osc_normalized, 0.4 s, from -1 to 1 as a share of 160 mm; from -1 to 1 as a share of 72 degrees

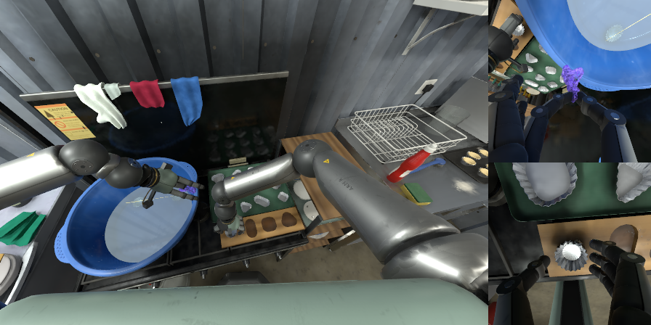R 373 54 751, 0 0 -100, 17 -99 0, 62, tips 0 -41 145, 23 39 147, 0 40 147, -23 39 146. L 474 221 994, 42 -28 -86, 56 83 1, 0, tips 0 17 145, 23 -78 145, 0 1 146, -23 -78 145. Base. Head -2 50. Camera 132 0 1519, 64 -2 -77, -3 -100 0

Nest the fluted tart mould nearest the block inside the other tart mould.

[0.012, -0.016, 0.130, 0.000, 0.000, 0.000, 0.36, 0.000, 0.079, 0.000, 0.000, -0.082, 0.000, 0.000, -0.075, 0.003, 0.000, -0.082, 0.000, 0.000, 0.000, 0.000, 0.000, 0.000, 0.000, 1.00, 0.000, 0.000, 0.000, 0.000, 0.000, 0.000, 0.000, 0.000, 0.000, 0.000, 0.000, 0.000, 0.000, 0.000, 0.000, 0.000, 0.000]
